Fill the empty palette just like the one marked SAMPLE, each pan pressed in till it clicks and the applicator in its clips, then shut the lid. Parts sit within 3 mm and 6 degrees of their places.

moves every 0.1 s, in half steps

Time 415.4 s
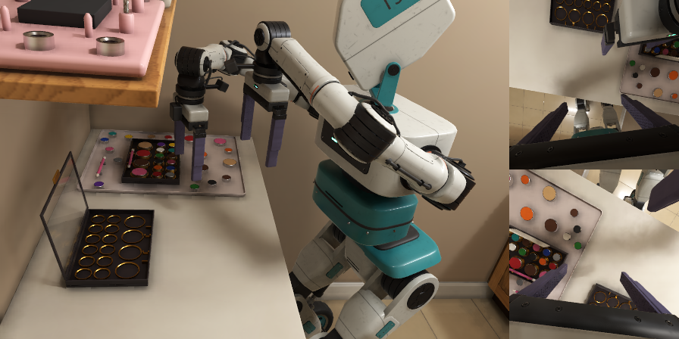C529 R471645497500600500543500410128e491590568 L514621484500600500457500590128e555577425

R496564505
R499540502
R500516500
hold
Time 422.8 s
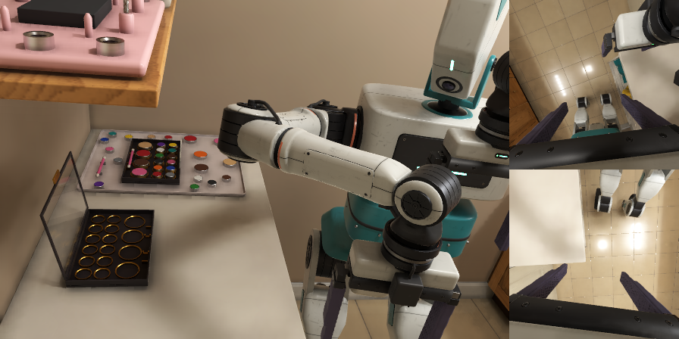C529 R553634361500600500599500489128e504576412 L588603389500600500401500511128e661559396

B508499427
B508500424
R500500500 L500500500 B508500421
B509499419
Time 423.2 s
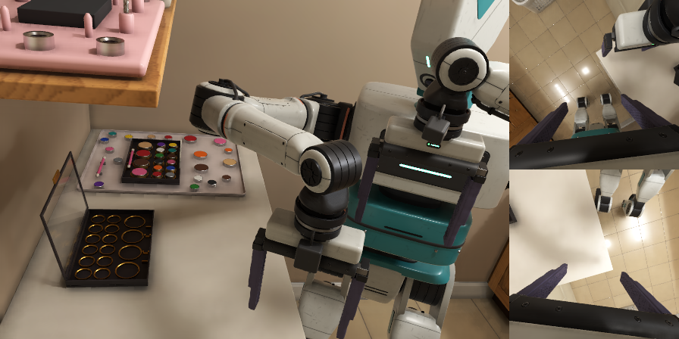C529 R526634373500600500594500466128e490576435 L566603393500600500406500534128e639559382

B509499418
B509499417
B509500417
R499498502 B509500418
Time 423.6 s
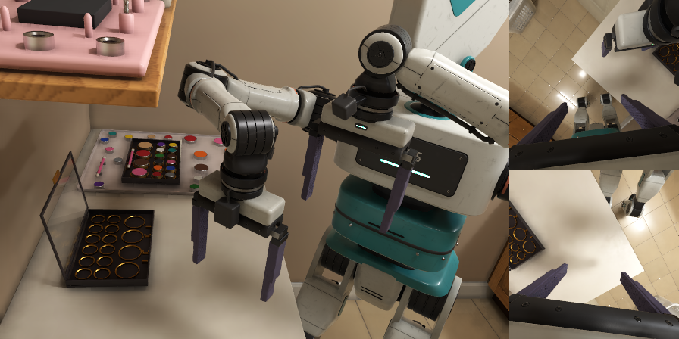C529 R501634393500600500582500443128e481576462 L544603403500600500418500557128e613559373

B508499420
R500500500 B508499422
B508499424
B508500428
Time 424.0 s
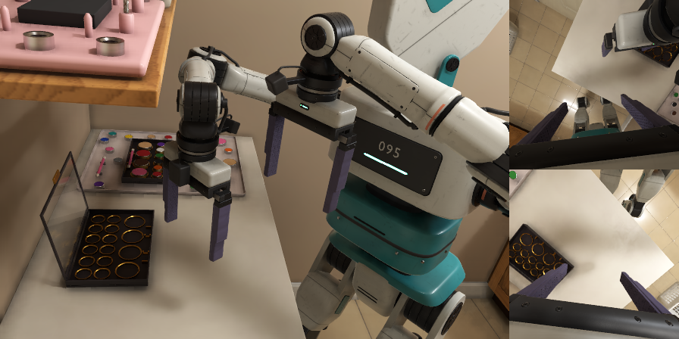C529 R482634417500600500567500426128e479576489 L527603416500600500433500574128e586559372

B507500432
B507500437
B506499442
B506499448
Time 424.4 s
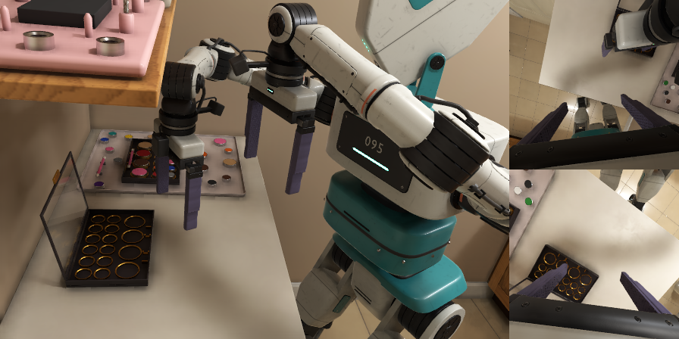C529 R472634439500600500552500414128e483576511 L516603429500600500448500586128e565559375

B505500455
R501500498 B504500462
B503500468
B503500475
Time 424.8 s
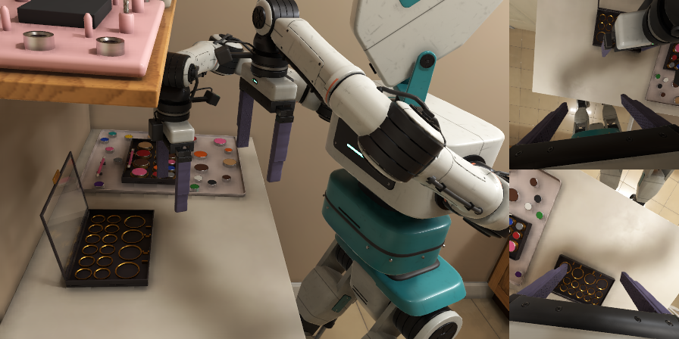C529 R468634452500600500542500409128e487576523 L510603438500600500458500591128e552559379

R500500500 B502500483
R501500496 L501500496 B501500491
hold
hold
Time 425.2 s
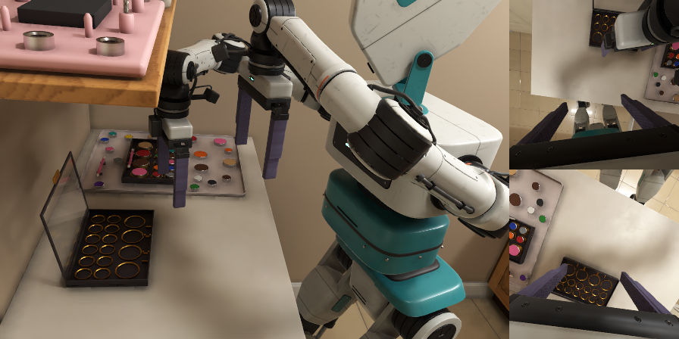C529 R468634455500600500540500408128e488576527 L510603440500600500460500592128e549559380

hold
hold
R500500500500540500460 L524500488e521482480
R500500500500582500460 L549500474e546464460
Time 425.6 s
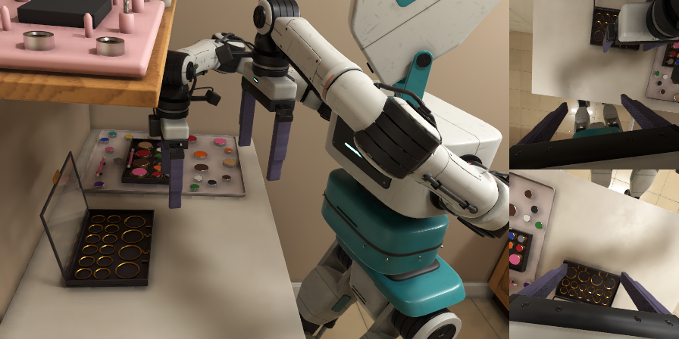C529 R467634455500600500520500402128e488576526 L513603438500600500460500592128e550557378

R501498498500598500460 L568498464e557464447
R500500500500598500500 L576498461e553482443
R500500500500596500500 L576500459e548496444
R500500500500596500460 L575500459e545502447
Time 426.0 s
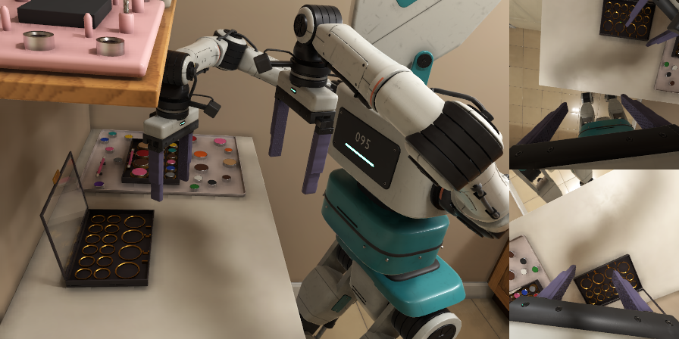C529 R468634455500600500449500414088e489574526 L529603430499600500460499592128e562553366

R500500500500598500465 L565500466e538502457
R501498503500592500500 L552500473
R505488519498564499500 L529500486
R512480539496534499500
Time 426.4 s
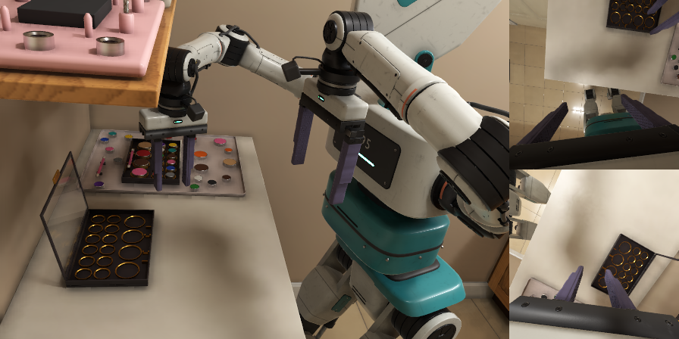C529 R468632458500600499411500455053e490571528 L538603425499600500460499592128e569553358

R520486564493526497500
R525500583491532496500
R528510593491536496500
R530514593491536496500
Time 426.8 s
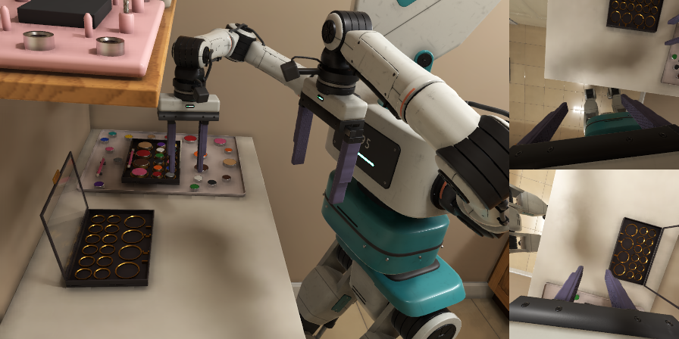C529 R474632475501600492402499478052e495574549 L538603425500600500460500592128e569553359

R530516593491536496500
R527518595491536496500
R527518595490536498500
R528518593490534498500
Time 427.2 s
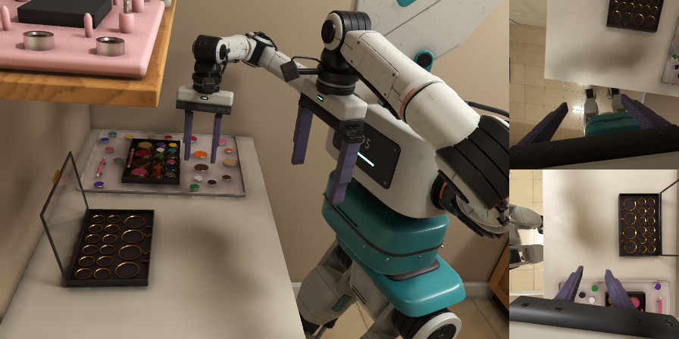C529 R480636496498599483400499506052e508583572 L538603425500600500460500592128e569553359

R528518593490534498500
R525520594491536501500
R525520594493536502500
R525518594491536501500e609568550
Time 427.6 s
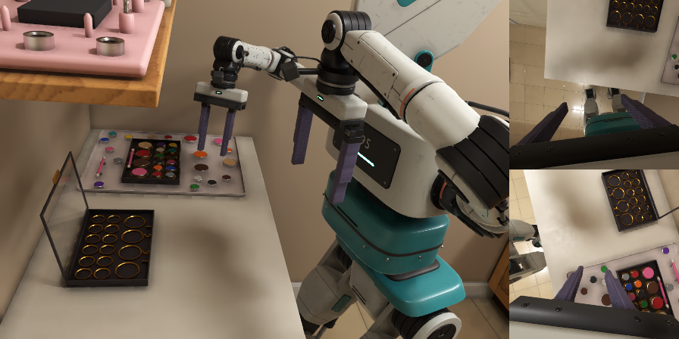C529 R486640516492597477405500532052e530596589 L538603425500600500460500592128e569553359

R525520594490536503500e613572536
R525520594492536503500e615574524
R524522596494536504500e616570511
R523522595493536506500e615564498
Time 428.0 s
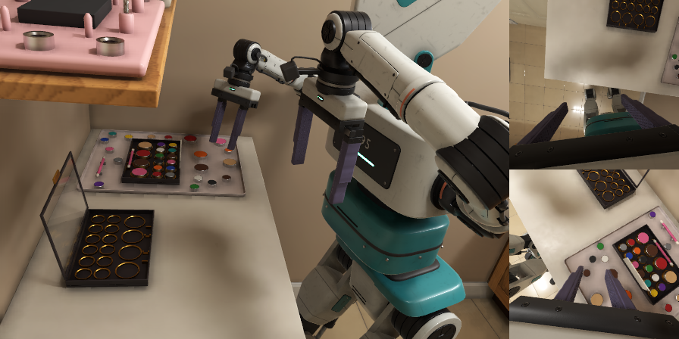C529 R492645537481595473418500557052e556612594 L538603425500600500460500592128e569554359

R524526598493536506500
R523528593493534506500e617530482
R518536574494528504500e592512480
R512542552497520501500e565512483
